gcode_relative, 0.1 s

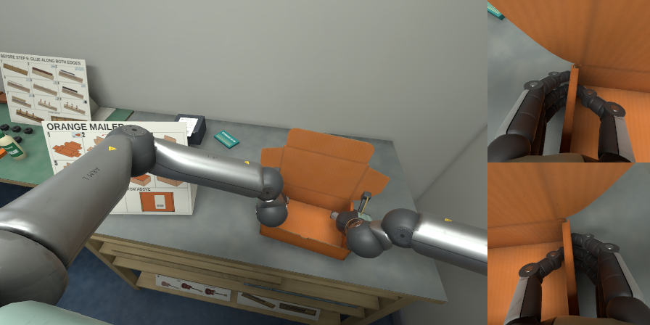R 572 -203 34, 68 -9 -73, -13 -99 0, 3, tips 0 -10 144, 23 11 147, 0 11 146, -23 11 146. L 604 40 37, 71 6 -70, -1 -99 -10, 4, tips 0 19 144, 23 -4 146, 0 -4 146, -23 -3 146. Base. Camera 131 19 687, 66 16 -73, 24 -97 0

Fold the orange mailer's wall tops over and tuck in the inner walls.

T1 G91 G1 X0.0 Y0.3 Z1.9 A0.0 B0.0 C0.0 S0.0
T1 M100 (thumb) 0.0 -8.1 5.4
T1 M100 (index) 0.0 5.4 2.5
T1 M100 (middle) 0.0 4.8 2.0
T1 M100 (ring) 0.0 5.4 2.5
T2 G91 G1 X0.0 Y0.1 Z1.4 A0.0 B0.0 C0.0 S0.0
T2 M100 (thumb) 0.0 4.6 1.9
T2 M100 (index) 0.0 -2.9 1.1
T2 M100 (middle) 0.0 -2.4 1.0
T2 M100 (ring) 0.0 -2.9 1.2
